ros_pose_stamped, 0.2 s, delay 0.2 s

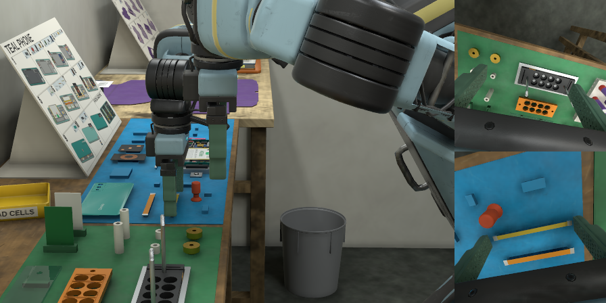R 488 -32 21, 0 0 -100, 0 100 0, 110. L 396 238 182, 1 -1 -100, -4 100 -1, 110. Base. Camera 346 1180 477, 4 -95 -29, -100 -4 0
right_pose: {position: {x: 0.4884, y: -0.0315, z: 0.0206}, orientation: {x: -0.002, y: 1.000, z: 0.001, w: 0.000}}
right_gripper: {position: 0.1100}
left_pose: {position: {x: 0.3958, y: 0.2383, z: 0.1819}, orientation: {x: -0.019, y: 1.000, z: -0.003, w: 0.003}}
left_gripper: {position: 0.1100}
base: {forward: 0.0000, left: 0.0000, turn_left: 0.000}

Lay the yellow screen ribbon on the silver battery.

right_pose: {position: {x: 0.4880, y: -0.0302, z: 0.0167}, orientation: {x: -0.001, y: 1.000, z: 0.001, w: 0.000}}
base: {forward: -0.0001, left: 0.0000, turn_left: 0.000}
